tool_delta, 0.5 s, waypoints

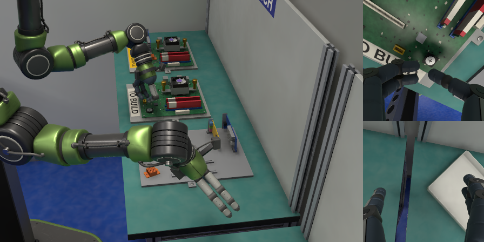R 104 754 763, 61 79 -4, 28 -26 -93, 126, tips 0 -75 146, 12 74 147, -12 74 147. L -107 872 1344, 0 100 0, 59 0 -81, 13, tips 0 16 129, 12 -14 131, -12 -14 131. Base. Camera 920, 1 58 81, 100 -2 0

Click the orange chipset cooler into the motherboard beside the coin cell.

R500500500500500500500 L500500500500500500610t500555517i500445517m500446517 B500500500
